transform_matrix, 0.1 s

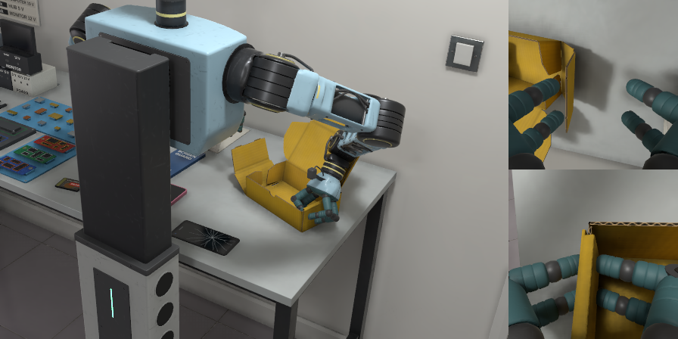R 307 -219 19, -66 5 -75, 17 98 -9, 5, tips 19 -13 107, 19 9 106, -19 9 107, -19 -12 108. L 394 106 136, -4 -34 -94, 14 93 -34, 60, tips 19 38 120, 19 -38 120, -19 -38 120, -19 38 120. Base. Camera -971 -872 986, 73 47 -50, 56 -83 5
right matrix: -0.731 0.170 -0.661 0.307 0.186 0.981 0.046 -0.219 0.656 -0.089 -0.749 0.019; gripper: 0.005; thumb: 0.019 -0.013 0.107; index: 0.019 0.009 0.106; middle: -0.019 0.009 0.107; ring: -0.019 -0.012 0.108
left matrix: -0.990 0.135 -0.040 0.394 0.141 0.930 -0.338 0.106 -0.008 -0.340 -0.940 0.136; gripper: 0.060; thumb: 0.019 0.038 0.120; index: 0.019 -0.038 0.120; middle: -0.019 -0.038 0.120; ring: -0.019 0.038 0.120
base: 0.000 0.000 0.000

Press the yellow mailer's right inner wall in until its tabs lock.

right matrix: -0.724 0.169 -0.668 0.307 0.188 0.981 0.045 -0.219 0.664 -0.093 -0.742 0.008; gripper: 0.000; thumb: 0.019 -0.011 0.106; index: 0.019 0.005 0.104; middle: -0.019 0.005 0.104; ring: -0.019 -0.004 0.104
left matrix: -0.990 0.135 -0.042 0.396 0.141 0.931 -0.337 0.106 -0.006 -0.340 -0.940 0.136; gripper: 0.059; index: 0.019 -0.039 0.119; middle: -0.019 -0.039 0.120
